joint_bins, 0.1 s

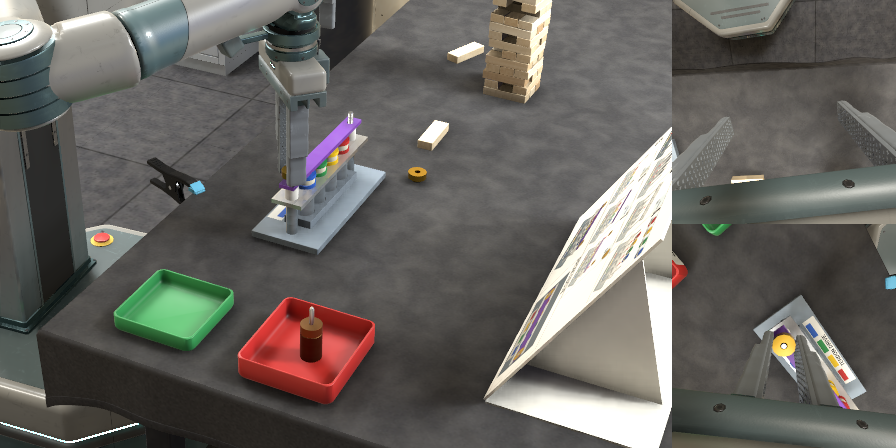R joints 90 56 -81 113 -87 98 -163, 551 -313 109, 1 0 -100, -64 77 0, 26. L joints 95 38 -80 128 -78 98 -89, 455 147 151, 0 0 -100, 0 100 0, 128. Torso joints 545. Camera 1017 -1491 843, -27 79 -54, 94 34 2

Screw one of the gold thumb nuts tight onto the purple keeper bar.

128 128 128 128 128 128 158 0 128 128 128 128 128 128 128 255 128
